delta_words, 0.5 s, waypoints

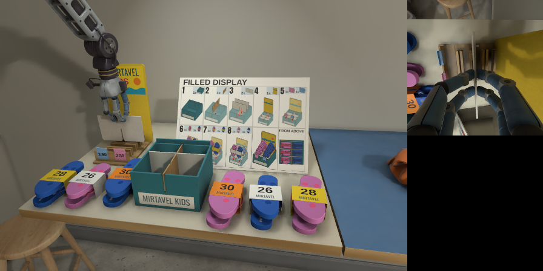R -313 338 946, 3 99 11, 21 -11 97, 0, tips 18 -5 145, 18 7 146, -18 7 145, -18 -5 146. Base. Camera 475, -2 41 91, 100 4 0

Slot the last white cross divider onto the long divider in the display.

R right 81 up 90 near 121 tipaway 0t500527482i500460470m500462472r500539471 B500500500
